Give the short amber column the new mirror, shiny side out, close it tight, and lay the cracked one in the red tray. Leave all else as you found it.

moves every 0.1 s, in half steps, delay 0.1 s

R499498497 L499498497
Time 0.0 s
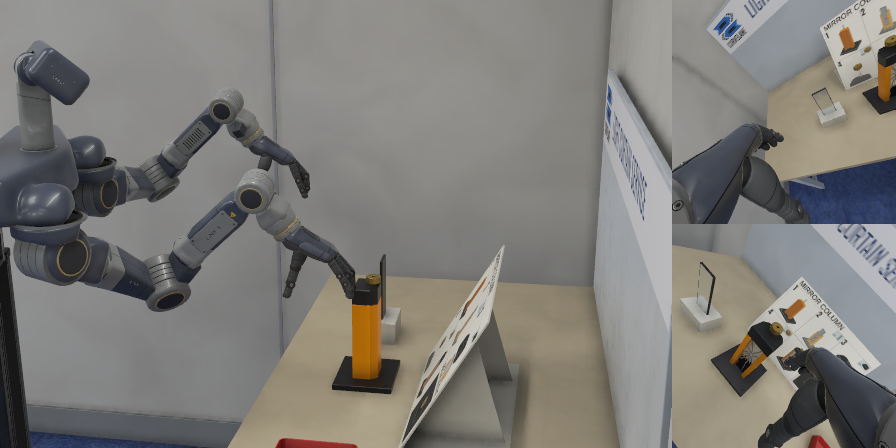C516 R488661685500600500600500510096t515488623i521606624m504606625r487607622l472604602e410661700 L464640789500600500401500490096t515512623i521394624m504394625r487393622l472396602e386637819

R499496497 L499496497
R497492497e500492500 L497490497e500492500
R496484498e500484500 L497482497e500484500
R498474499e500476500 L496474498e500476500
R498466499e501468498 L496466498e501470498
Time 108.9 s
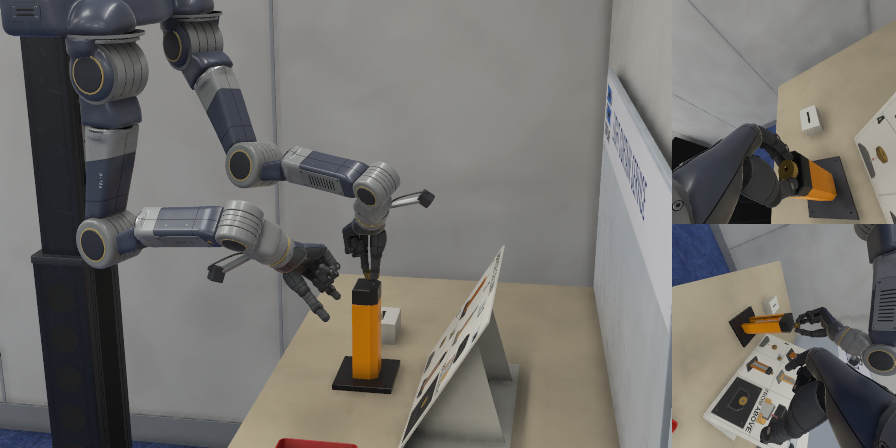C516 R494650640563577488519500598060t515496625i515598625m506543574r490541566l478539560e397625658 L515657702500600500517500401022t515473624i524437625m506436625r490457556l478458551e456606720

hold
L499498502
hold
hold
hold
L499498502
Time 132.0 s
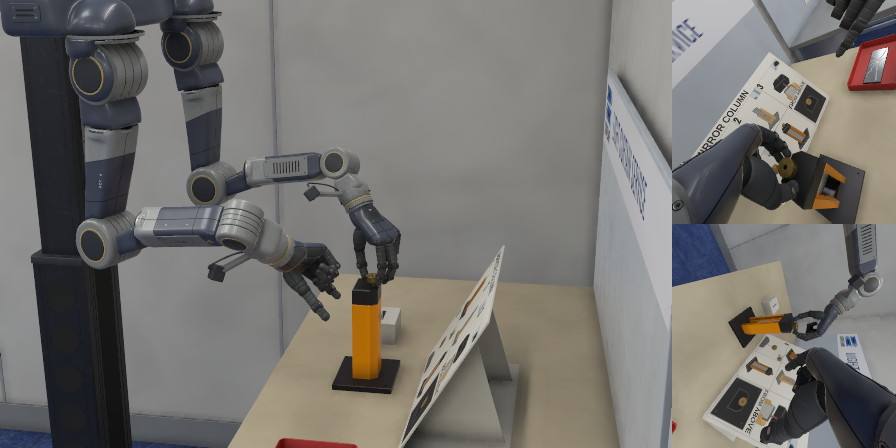C516 R494650641563577488519500598060t515496625i515598625m506543574r490541566l478539560e397625658 L516660704499600500427500568032t515477624i524430625m506430625r490459564l478461558e429625753

L500500498501410498500r500501501l500500501e495500489
L498500499502406500500
L497500497502402500500r500500501e520494450
L500500498502396500500
L497500497500392500500
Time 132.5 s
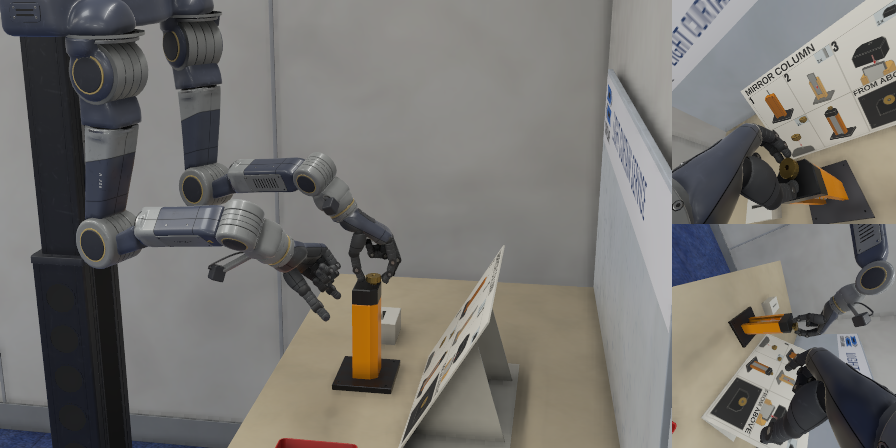C516 R494650641563577488519500598060t515496625i515598625m506543574r490541566l478539560e397625658 L516660704500600500401500487032t515477624i524430625m506430625r490460566l478461559e428624748

L498498499502388500500
L496498499502388501500
L495498497500390502500
L498498499500394502500
L498496499502412501500
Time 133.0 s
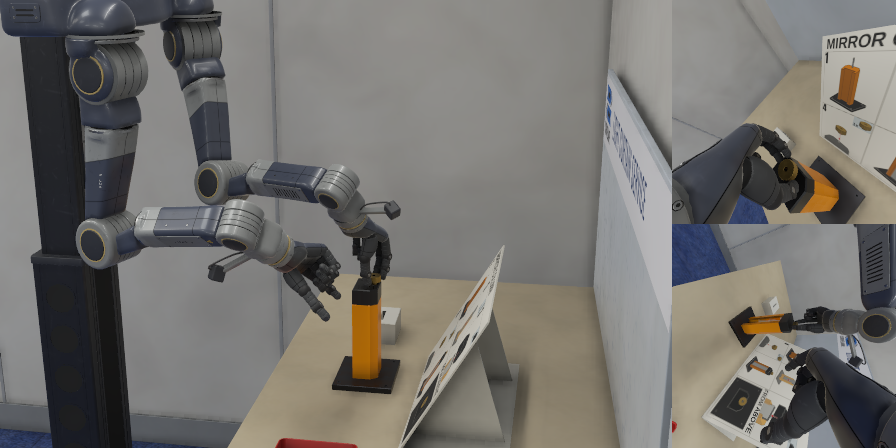C516 R494650641563577488519500598060t515496625i515598625m506543574r490541566l478539560e397625658 L516660703501600499460500408033t515477624i524430625m506430625r490459566l478461559e441616725

L496496501502436501500
L497496503500458500500
L497498503498472500500
L497498503498486500500
L498498500500496500500
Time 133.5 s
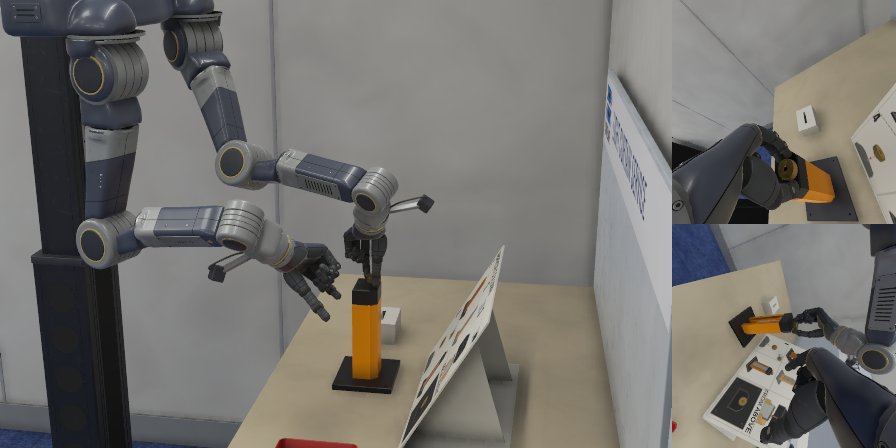C516 R494650641563577488519500598060t515496625i515598625m506543574r490541566l478539560e397625658 L516660703500600500516500401033t515477624i524430625m506430625r490459566l478461559e452605715

hold
hold
Lt500495500i500504500m500505500
Li500505500
Lt500495500i500505500m500505500
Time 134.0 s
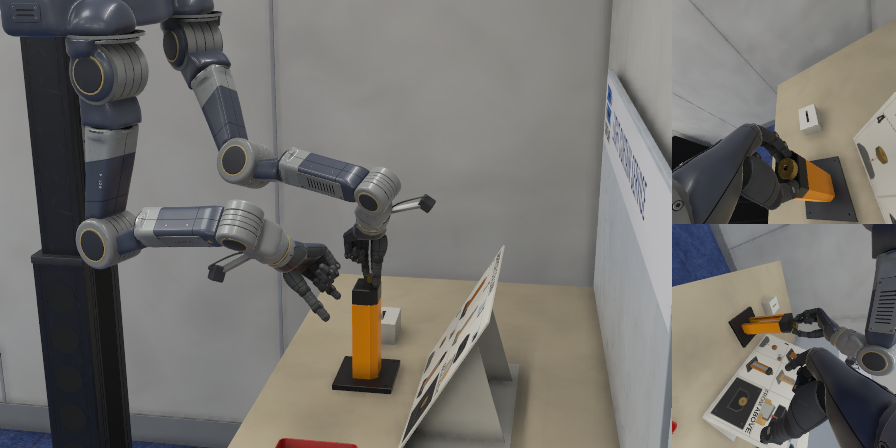C516 R494650641563577488519500598060t515496625i515598625m506543574r490541566l478539560e397625658 L516660703500600500517500402028t515475624i524432625m506432626r490459566l478461559e453604715

Lt501500500i500505500m500501500
Lt501495499i500502499m500503499
Lt501488497i499504499m500506498r500500498l501500498
Lt501482495i499507498m499508497r500500497
Lt501482495i499508498m499508497l501500497
L499498502500502500500i499509497m499509496r500500497
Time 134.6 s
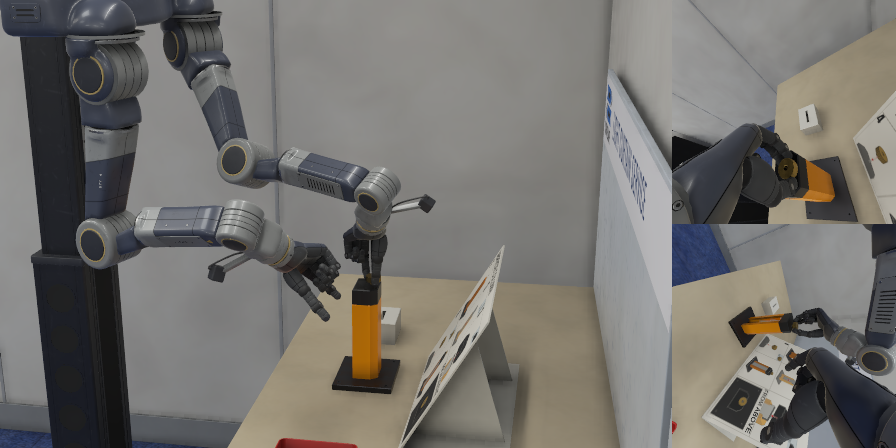C516 R494650641563577488519500598060t515496625i515598625m506543574r490541566l478539560e397625658 L516660703500600500517500402023t514472624i524434625m506435625r490460564l479460557e453604715

L499498502500516500500r500500497l500500498
L499498502500534500500t502486496i499507498m500507497l500500498
L499498502500562500500t502485496r500500497l500500498
L499500502500588500500l500499498e438554549
L499500502500598500500m500507498r500500497l500499498
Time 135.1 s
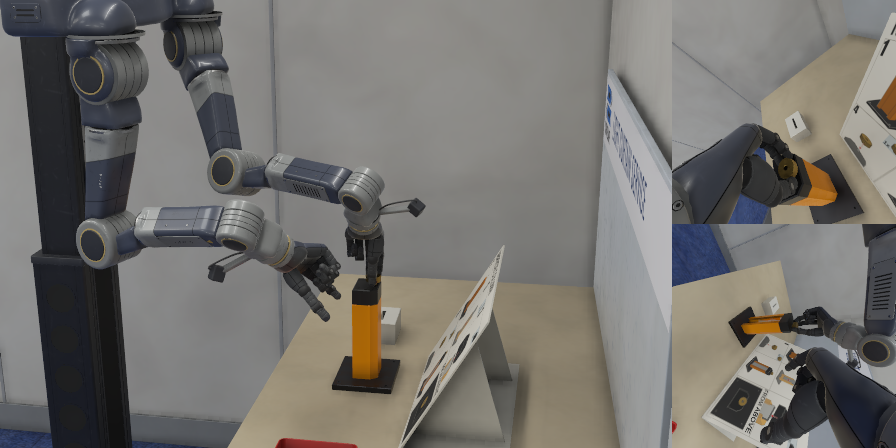C516 R494650641563577488519500598060t515496625i515598625m506543574r490541566l478539560e397625658 L516660703500600500482500402023t515472624i524434625m506435625r490460560l479460554e447610719

L499500502500600500500
L500500502500600500500t501484496i499509498r499499498l500499498
L500500502500600500500t501483495m500508497
L499500502500600500500
L498500500500600500500r500499499
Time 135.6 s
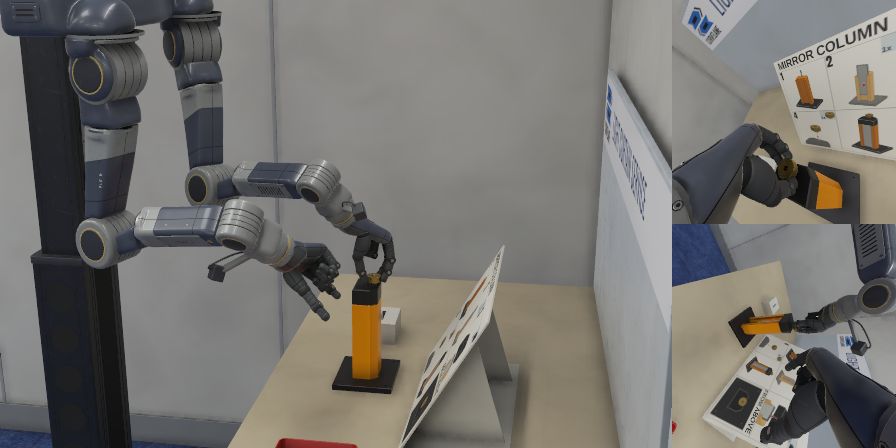C516 R494650641563577488519500598060t515496625i515598625m506543574r490541566l478539560e397625658 L516660703500600501406500466023t515472624i524435625m506436625r490459557l478459552e430623743

L498500500498598500500
L498500500498596500500
L498500500500592500500
L498500499500592500500r500499499e513500517
L496500499500594500500
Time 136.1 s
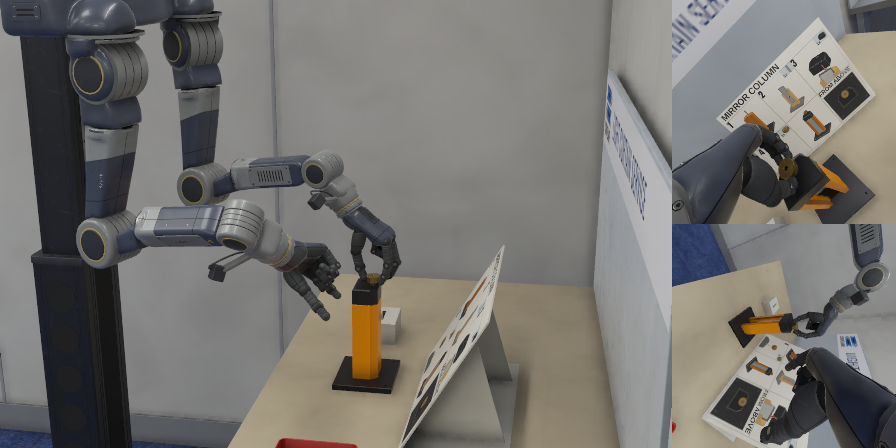C516 R494650641563577488519500598060t515496625i515598625m506543574r490541566l478539560e397625658 L516660703500600501414499550022t515472624i524435625m506436625r490458556l478459551e427625753

L496500501500598500500
L496500501498598500500e561492489
L496500501498600500500
L496500501500600500500
L496498499500600500500
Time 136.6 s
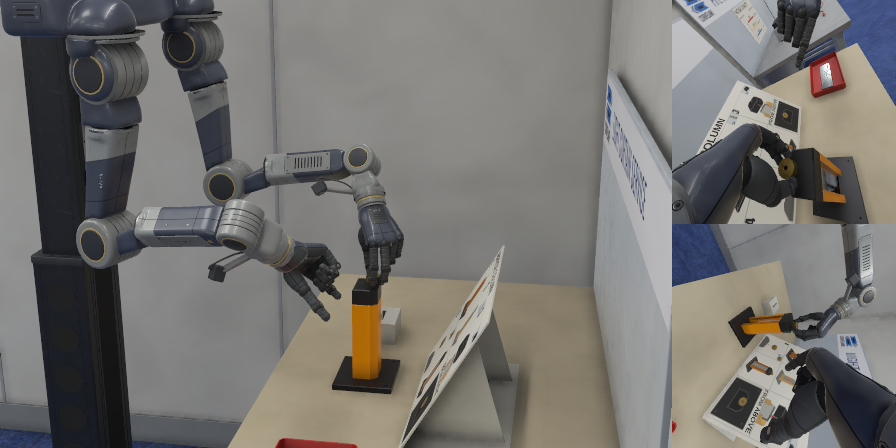C516 R494650641563577488519500598060t515496625i515598625m506543574r490541566l478539560e397625658 L516660703500600500489500599022t515472624i524434626m506435625r490457556l478459551e444622750

L496498501500600500500
L496498501500600500500
L496498501500600502500
L496498501500600502500
L496498501500588500500
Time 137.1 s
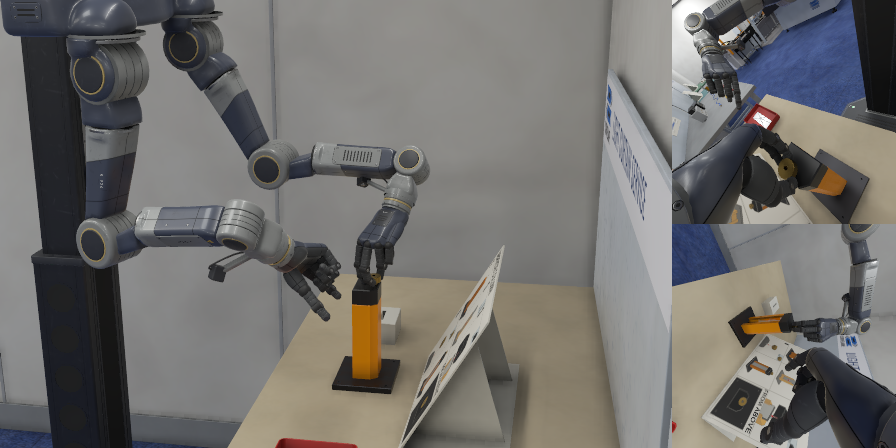C516 R494650641563577488519500598060t515496625i515598625m506543574r490541566l478539560e396625658 L516660703500600500567500574022t515472624i524435625m506435625r490457556l478459551e464612747

L497498503500568500500
L495498503500550500500
L497498503500534500500
L497498503500518500500
hold
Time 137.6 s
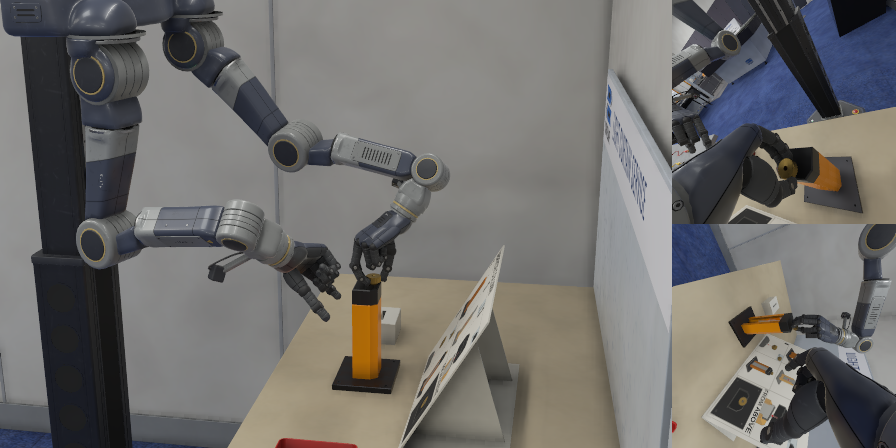C516 R494650641563577488519500598060t515496625i515598625m506543574r490541566l478539560e396625658 L516660703500600500595500530022t515472624i524435625m506436625r490457556l478459551e476601741

hold
Lt500488497i499506498m500505498
L497498503500494498500t500496499i500502499m500502499
L497498503500482498500t500501500i500499500m500499500
L497498503500466500500t500502500i500498500m500498500
